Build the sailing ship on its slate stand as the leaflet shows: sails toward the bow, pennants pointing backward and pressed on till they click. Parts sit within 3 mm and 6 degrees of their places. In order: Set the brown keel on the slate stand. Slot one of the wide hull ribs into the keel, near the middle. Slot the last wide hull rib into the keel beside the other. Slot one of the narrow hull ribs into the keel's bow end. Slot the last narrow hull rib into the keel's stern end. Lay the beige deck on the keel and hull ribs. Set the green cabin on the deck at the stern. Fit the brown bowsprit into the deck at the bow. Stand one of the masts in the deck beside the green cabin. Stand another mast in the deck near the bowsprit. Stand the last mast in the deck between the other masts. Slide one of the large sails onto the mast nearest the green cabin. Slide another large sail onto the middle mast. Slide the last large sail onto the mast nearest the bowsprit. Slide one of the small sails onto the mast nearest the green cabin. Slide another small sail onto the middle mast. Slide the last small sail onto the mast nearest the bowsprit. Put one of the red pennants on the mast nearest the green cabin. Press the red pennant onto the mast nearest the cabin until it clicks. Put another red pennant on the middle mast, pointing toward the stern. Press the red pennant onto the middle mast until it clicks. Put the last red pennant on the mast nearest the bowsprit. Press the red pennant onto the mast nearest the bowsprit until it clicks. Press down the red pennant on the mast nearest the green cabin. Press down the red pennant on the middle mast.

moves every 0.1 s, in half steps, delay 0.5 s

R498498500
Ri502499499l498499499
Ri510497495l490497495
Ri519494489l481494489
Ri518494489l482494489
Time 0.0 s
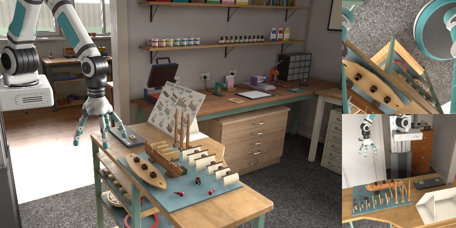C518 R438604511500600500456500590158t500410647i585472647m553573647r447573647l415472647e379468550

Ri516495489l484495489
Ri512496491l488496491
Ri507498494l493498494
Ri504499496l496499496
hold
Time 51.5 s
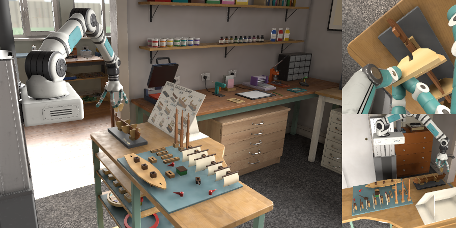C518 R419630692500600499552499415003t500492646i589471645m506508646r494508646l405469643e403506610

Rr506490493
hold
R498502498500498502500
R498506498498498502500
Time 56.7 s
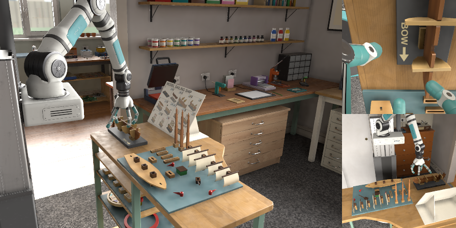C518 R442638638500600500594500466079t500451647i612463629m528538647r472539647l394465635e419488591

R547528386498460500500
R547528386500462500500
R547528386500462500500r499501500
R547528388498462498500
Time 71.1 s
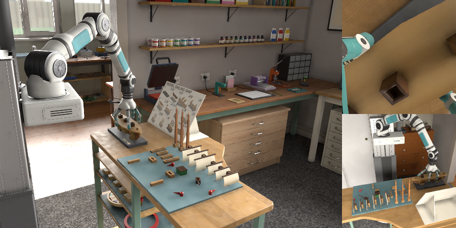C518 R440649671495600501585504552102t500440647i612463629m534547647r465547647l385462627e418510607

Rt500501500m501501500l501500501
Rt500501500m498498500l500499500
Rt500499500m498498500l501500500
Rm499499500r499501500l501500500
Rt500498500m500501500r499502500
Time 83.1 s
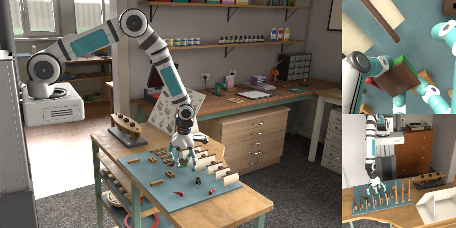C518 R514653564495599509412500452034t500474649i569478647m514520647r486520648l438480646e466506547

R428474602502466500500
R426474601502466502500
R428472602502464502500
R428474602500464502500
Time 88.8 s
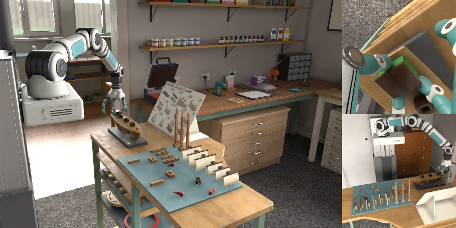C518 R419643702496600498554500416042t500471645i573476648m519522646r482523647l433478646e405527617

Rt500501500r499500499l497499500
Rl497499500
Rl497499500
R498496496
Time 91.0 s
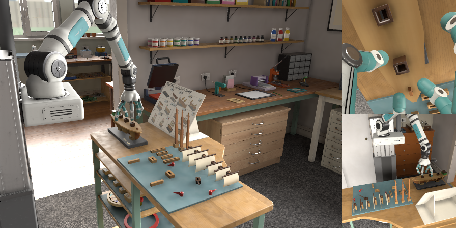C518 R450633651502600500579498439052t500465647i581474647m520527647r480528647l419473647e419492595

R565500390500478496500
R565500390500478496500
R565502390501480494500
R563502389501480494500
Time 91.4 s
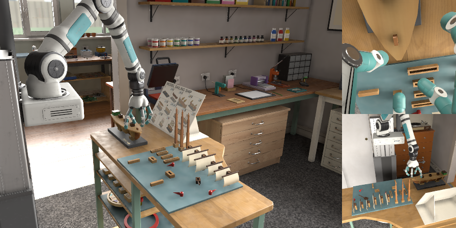C518 R464634628506600501587496451053t500465647i581474647m520527647r480528647l419473647e426486585

R563500389500480496500
R565500390500478496500
R567502390499478494500
R567504390499480494500
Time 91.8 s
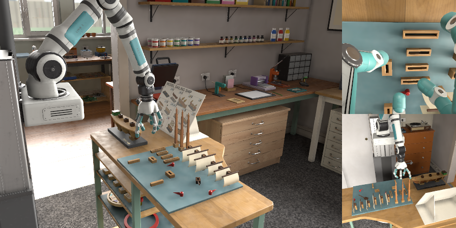C518 R479634605507600503594494465053t500465647i581474647m520527647r480528647l419473647e435483573

R572512394500482496500
R576524401500484496500
R583538413500486496500
R586548424500488498500
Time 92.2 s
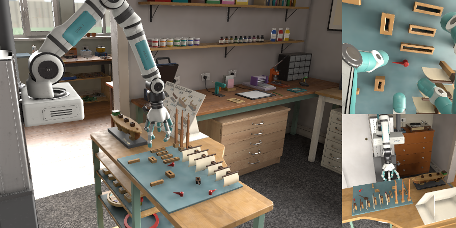C518 R492635582510599506598492480053t500465647i581474647m520527647r480528647l419473647e443482560

R587558432500492498500
R586564440498494498500
R573568453
R556566465500498498500
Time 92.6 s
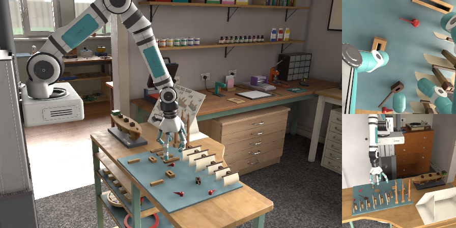C518 R509639561512599508599489493053t500465647i581474647m520527647r480528647l419473647e452486547

R528542483
R507514495
hold
hold
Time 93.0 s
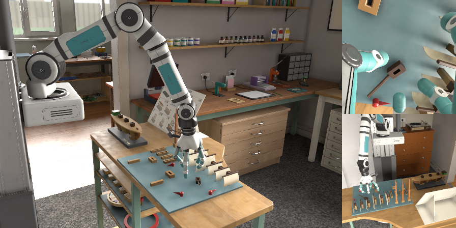C518 R527652547511599509599489499053t500465647i581474647m520527647r480528647l419473647e464501538

hold
hold
hold
R498498502
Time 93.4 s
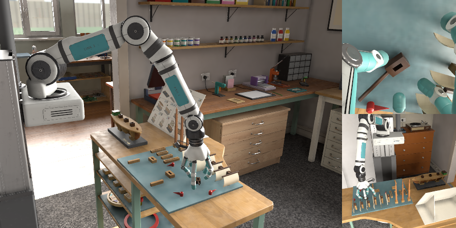C518 R533660543512599509599488499053t500465647i581474647m520527647r480528647l419473647e470512535

hold
hold
hold
Rt500506501m498497501r502497501
hold
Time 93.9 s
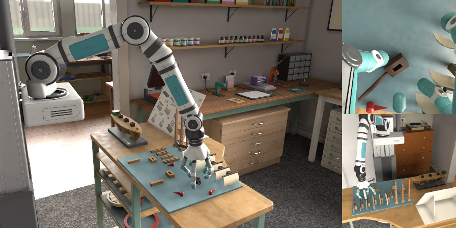C518 R533660544512599509599488499053t500465647i581474647m520527647r480528647l419473647e470512535

Rt500507500m497496500r502497501
Rt500506499m496495499r503496500
Rm496495499r503495500
Rr503495499
hold
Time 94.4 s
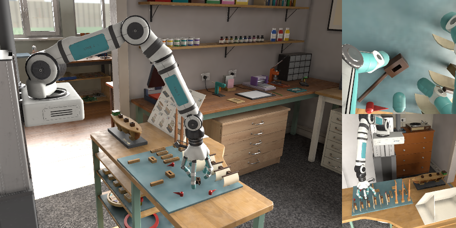C518 R533660544512599509599488499049t500468647i581474647m519527648r480527647l419473647e470512536

Rr502498499
hold
hold
R500516500500502500500
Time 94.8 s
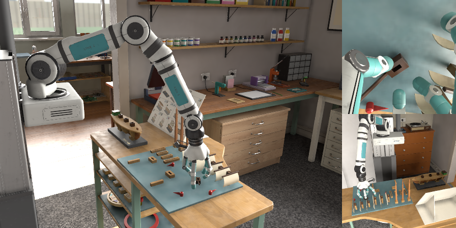C518 R533660544512599509599488499037t500475647i581474647m515521647r484523648l419473647e470512536

R500532500500504500500
R500534500
R500522500
R496514500l500501500
Rl500501500
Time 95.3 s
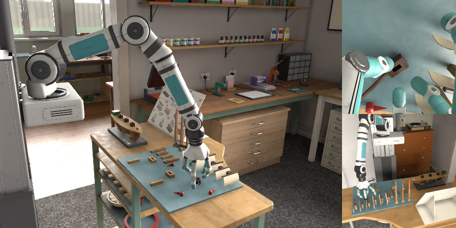C518 R533660544512599509599488499033t500475646i581474647m514520647r486520647l419473647e470512536

hold
hold
Rt500505501m498497500r502497500
hold
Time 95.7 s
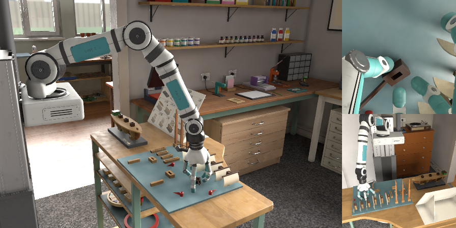C518 R533665544512599507599488497033t500475646i581474647m514520647r486520647l418472646e471516536

Rt500506500m498497500r502497500
Rt500505499m498497500r502497500
Rm498497500r502497500
Rm498496500r502497500
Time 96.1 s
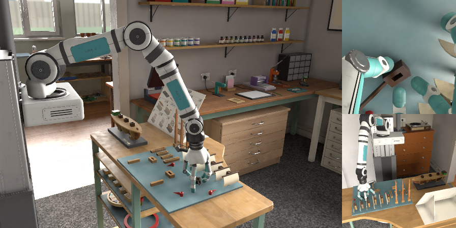C518 R533665544512599506599488497033t500476646i581474647m514520647r486520647l418472646e471517537

Rt500503500r502497500
Rt500505499m498496500r502496500
Rt500506499m497496499
Rt500507498m497494498r502495499
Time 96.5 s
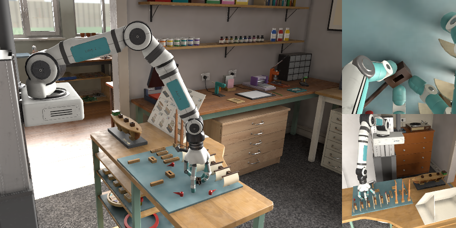C518 R533665544512599506599488497023t500482647i581474647m512517647r488517647l418472646e471517537

Rt500507496m496493496r503493497
R496510498t500507495m497492496r503492496
R496506498
R496486498
R492460501
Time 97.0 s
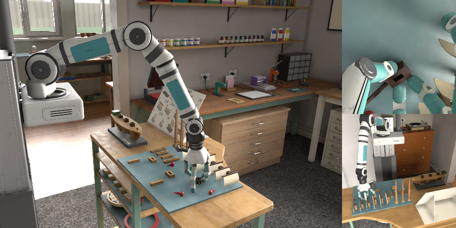C518 R533665544512599506599488497020t500483648i581474647m511516649r489515648l418472646e471517537

R466434521t500502500m499498499r501499499
R432426542502498498500t500503499m500498498r501498498
R410432558t500505498
R403440565500496500500t500507496
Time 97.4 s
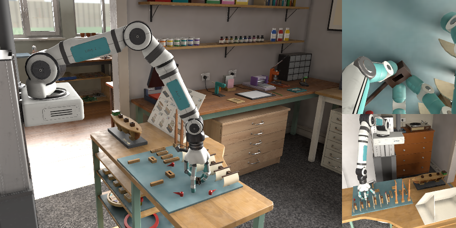C518 R533665544512599506599489498019t500483647i581474647m510514648r490514648l418473646e471517537

R403448571500494502500t500509495m499496498r501496498
R406454575502492502500t500509495m498494498r502495498
R412462584502488502500
R417468593500486500500
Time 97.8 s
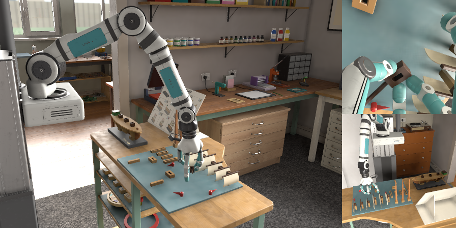C518 R524652550513599508599487498020t500482648i581474647m510514647r490514647l418473646e466504538

R422474601500482500500
R430480606502478502500
R433484608502476502500
R435486610502476500500
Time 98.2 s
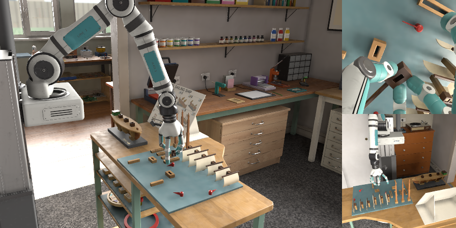C518 R504641566512599509599487503019t500483647i581474647m510515647r490515647l418473646e454489547

R435486610502476500500
R437488611502476502500
R437488611502476502500
R437486611502476500500
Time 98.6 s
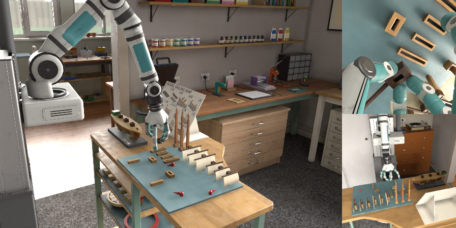C518 R486636591511599511597488519019t500483647i581474647m510515647r490515647l418473646e441482562

R435486610502476500500
R438492605502478502500
R452516580502482502500
R471540549502488500500
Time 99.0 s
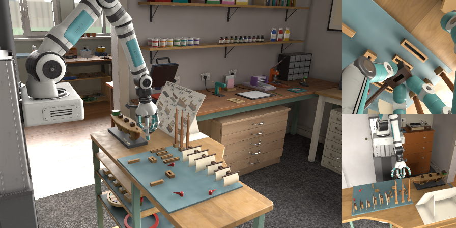C518 R472634615508599512593488535019t500483647i581474647m510515647r490515647l418473646e432482574

R488534521
hold
hold
hold
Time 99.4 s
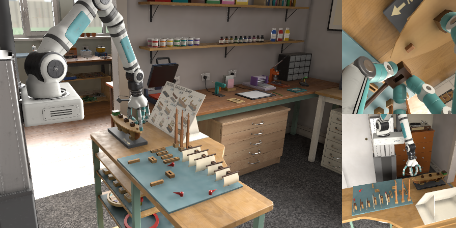C518 R461633635506599514587488548019t500483647i581474647m510515647r490515647l418473646e426483582

hold
hold
R500500496
hold
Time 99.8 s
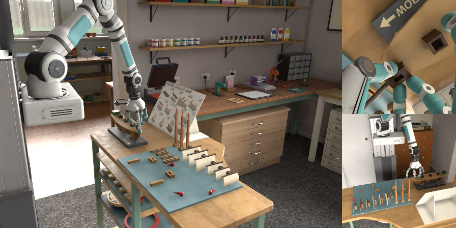C518 R458638639506599514585488551019t500483647i581474647m510515647r490515647l418473646e426488588

hold
hold
R500500498498500502500
R500504498498498502500
R500510498
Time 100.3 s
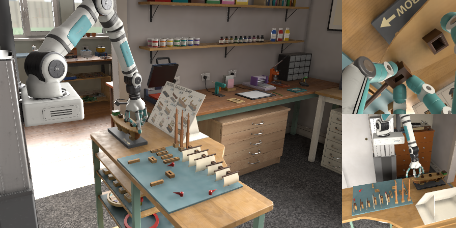C518 R458639639506599514585488551019t500483647i581474647m510515647r490515647l418473646e426488587

R498510498500500500500
R498506498
hold
hold
hold
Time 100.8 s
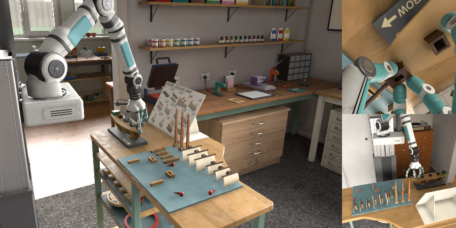C518 R459639639505599513585489552019t500483647i581474647m510515647r490515647l418473646e426489588

R500502498
R500506498
R498510496
R498508496
R498504496
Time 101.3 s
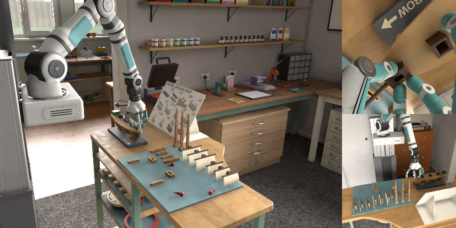C518 R458641639505599513585489552019t500483647i581474647m510515647r490515647l418473646e427490589

hold
hold
Rt500501500m500499500r500499500
Rt500499500m500499500r500499500
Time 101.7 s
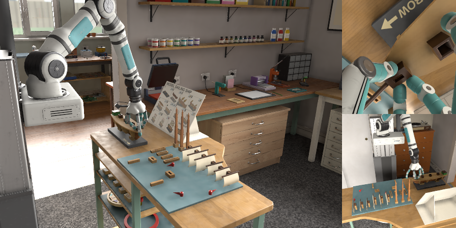C518 R458643639505599513585489552019t500483647i581474647m510515647r490515647l418473646e427491589

Rm500501500r499500500
Rm501501500r499501500
R500500498t500500499
Rt500499500i502499499m502501500r499501500l498499499
Rt500495500i514495495m503503499r497503499l486496494
Rt500494500i520494492r497502499l481494492
Rt500496500i522493489m502502499l478493489
Rt500499500l486496492
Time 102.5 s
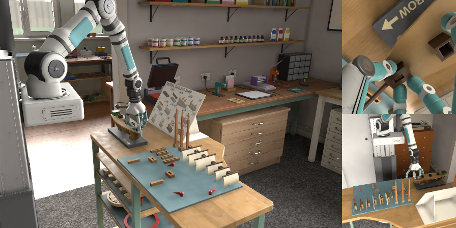C518 R458643639505599513585489552022t500482647i581474647m511516648r490516648l418473646e428492590

Ri512496491l489497492
Ri508497493l493498494
Ri506498495
Rl498499497
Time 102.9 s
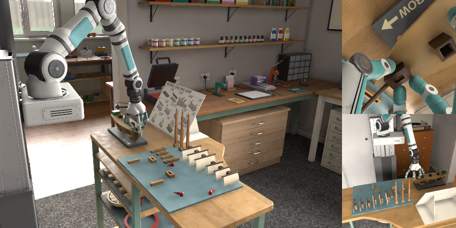C518 R459643639505599513585489552028t500478647i592470643m513518647r488518647l407469642e428492590

Rl497499497
R498494498i501500499
R498482498e500486502
R498464498e502468502
